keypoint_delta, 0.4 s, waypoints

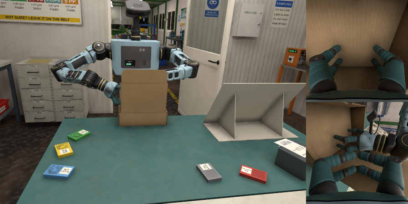R -108 359 1038, 90 43 -7, 43 -90 7, 2, tips 19 -9 109, 19 9 109, -19 9 109, -19 -9 109. L -4 470 1046, 1 100 -3, 99 0 15, 74, tips 18 45 131, 19 -45 131, -19 -46 131, -19 45 131. Base. Camera 1347, 1 34 94, 100 -4 0

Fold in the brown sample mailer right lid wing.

R459480519458551497474550499t500500500i500500500m500499499r500500500 L501513501495501496504500498t500498500i500500501m500500500r500500500 B500500500
